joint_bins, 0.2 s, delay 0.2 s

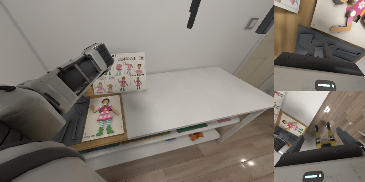R joints 150 -1 -125 62 -24 98 -132, 403 4 1285, 0 0 -100, 0 -100 0, 110. L joints 91 15 115 81 85 65 -134, 333 578 849, 0 0 -100, -64 -77 0, 24. Torso joints 428. Base. Head 29 41. Camera 114 41 1310, 66 37 -65, 49 -87 0

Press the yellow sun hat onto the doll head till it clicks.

128 128 128 128 128 128 128 255 116 164 128 82 122 138 128 55 128 128 128 128 128 128
